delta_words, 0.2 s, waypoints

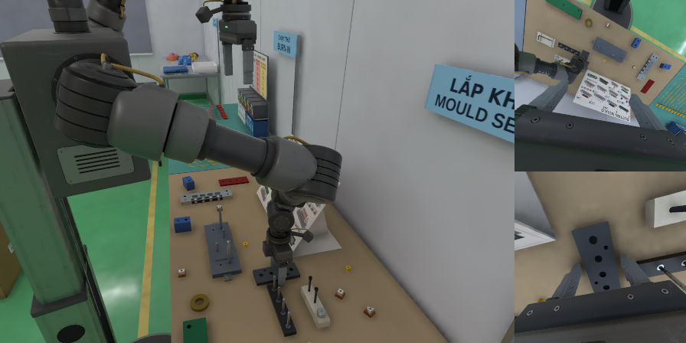R 62 711 705, 0 100 -1, 24 0 -97, 70. L -48 144 789, 0 100 0, -44 0 90, 110. Base. Camera 728, 0 46 89, 100 0 0

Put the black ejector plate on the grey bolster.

R down 3 tipaway 1 L right 0 B500500500
